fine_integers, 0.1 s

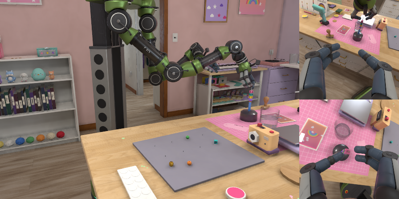R 744 -74 173, 32 -50 -81, -46 -82 33, 23, tips 0 -21 130, 12 19 131, -12 20 131. L 538 137 226, 75 -43 -50, -50 -87 0, 44, tips 0 31 145, 12 -30 146, -12 -30 146. Base. Camera 635 -1369 467, -31 91 -28, 95 32 -2
74448,-7390,17325,25717,-5459,5978,2328,0,-2084,12975,1152,1905,13077,-1151,2004,13093,53832,13735,22598,24296,-6483,14051,4434,0,3141,14509,1151,-3013,14632,-1152,-2994,14642,0,0,0

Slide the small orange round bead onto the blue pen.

71269,-10395,19333,25745,-5473,5973,2350,0,-2090,12969,1151,1895,13093,-1152,2032,13091,53816,13750,22601,24302,-6494,14058,4418,0,3147,14505,1152,-3050,14624,-1151,-3038,14636,6,7,1
